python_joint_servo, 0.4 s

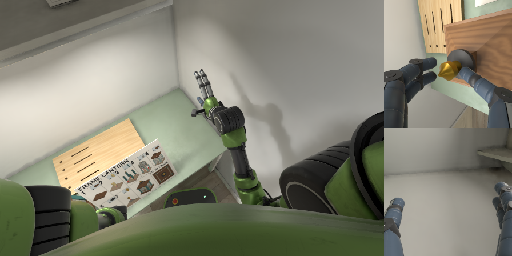R joints -15 -14 140 0 -80 0, 528 -100 485, 96 25 -7, 7 2 100, 126, tips 0 -75 146, 12 74 147, -12 74 147. L joints 97 1 112 0 -112 -84, 125 613 280, 63 15 -77, -75 -17 -64, 33, tips 0 26 145, 12 -24 147, -12 -24 146. Torso joints 832. Base. Head -8 64. Camera 92 -7 1017, 43 -6 -90, -14 -99 0
right.servo_j([-0.266, -0.242, 2.442, -0.006, -1.401, 0.007])
right.gripper.move(0.126)
right.move_thumb(0.000, -0.075, 0.146)
right.move_index(0.012, 0.074, 0.147)
right.move_middle(-0.012, 0.074, 0.147)
left.servo_j([1.685, 0.011, 1.956, -0.001, -1.962, -1.459])
left.gripper.move(0.033)
left.move_thumb(0.000, 0.026, 0.145)
left.move_index(0.012, -0.024, 0.147)
left.move_middle(-0.012, -0.024, 0.146)
torso.move(0.832)
base.move(0.000, 0.000, 0.000)
head.move(-0.138, 1.118)

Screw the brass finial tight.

left.servo_j([1.494, -0.172, 2.145, -0.001, -1.979, -0.206])
head.move(-0.139, 1.115)
